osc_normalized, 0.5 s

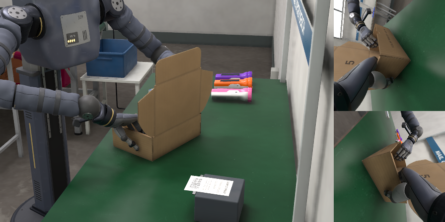R 519 -128 798, 51 19 -84, -15 98 13, 3, tips 16 36 124, 22 55 125, 4 54 126, -12 54 121, -28 54 109. L 500 129 788, 53 -6 -85, 1 100 -6, 6, tips 15 -43 124, 21 -63 124, 4 -65 125, -13 -66 121, -27 -67 109. Base. Camera 1456 -1183 1478, -57 73 -37, 79 61 -1

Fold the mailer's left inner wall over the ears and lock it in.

[0.025, 0.025, -0.002, -0.001, -0.005, 0.069, 1.00, -0.006, -0.003, 0.000, -0.002, -0.026, -0.017, 0.000, 0.000, 0.000, 0.000, 0.000, 0.000, 0.000, 0.000, 0.000, -0.043, 0.011, 0.003, -0.009, -0.012, 0.066, 0.99, -0.006, -0.002, -0.001, 0.001, -0.008, 0.002, 0.000, 0.000, 0.000, 0.000, 0.000, 0.000, 0.000, 0.000, 0.000, 0.000, 0.000, 0.000]
